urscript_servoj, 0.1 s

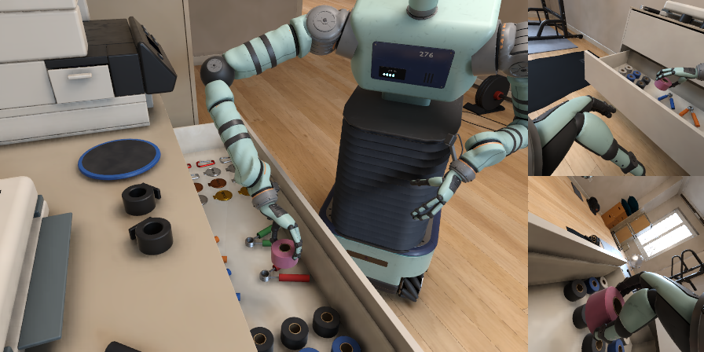R joints 74 68 -84 98 -140 -1 -170, 577 -166 185, 28 17 -94, 33 91 26, 62, tips 12 4 105, 18 77 106, 4 78 105. L joints -11 23 -19 144 37 -62 80, 331 91 258, -4 -80 -59, -90 -22 36, 81, tips 13 10 103, 18 -89 104, 3 -89 105. Torso joints 6. Camera 1216 64 829, -77 -35 -54, -42 91 1
servoj([1.2894, 1.1863, -1.4692, 1.7075, -2.4455, -0.0152, -2.9687]) # right
rq_move(60) # right
set_thumb([0.012, 0.004, 0.105]) # right
set_index([0.018, 0.077, 0.106]) # right
set_middle([0.004, 0.078, 0.105]) # right
servoj([-0.1891, 0.4011, -0.3368, 2.5046, 0.6510, -1.0737, 1.3891]) # left
rq_move(0) # left
set_thumb([0.013, 0.010, 0.103]) # left
set_index([0.018, -0.089, 0.104]) # left
set_middle([0.003, -0.089, 0.105]) # left
set_torso([0.006])

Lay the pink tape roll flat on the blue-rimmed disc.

servoj([1.4807, 1.3291, -1.6275, 1.8288, -2.4005, -0.0537, -2.8867]) # right
rq_move(108) # right
set_thumb([0.012, 0.022, 0.104]) # right
set_index([0.017, 0.067, 0.107]) # right
set_middle([0.003, 0.071, 0.104]) # right
servoj([-0.1891, 0.4008, -0.3370, 2.5047, 0.6503, -1.0746, 1.3893]) # left
